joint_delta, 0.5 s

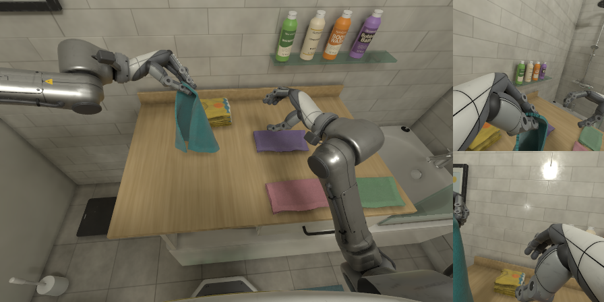R joints 7 18 -10 143 20 -66 39, 554 -141 1204, 45 55 -70, 85 -5 52, 59, tips 12 13 134, 25 88 135, 7 88 135, -11 89 131. L joints 88 70 -100 121 62 4 79, 597 78 1272, -22 -75 -63, -85 46 -25, 0, tips 16 -39 136, 25 -53 135, 6 -52 136, -11 -51 132. Torso joints 896. Base. Head -5 52. Camera 130 26 1590, 61 -7 -79, -8 -100 2

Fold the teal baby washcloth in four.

R498499500499500502498501t500500500i500499500m500500500r500499500 L271440748524269316610500t503478493i497510497m499505497r500500500 T501 B500500500
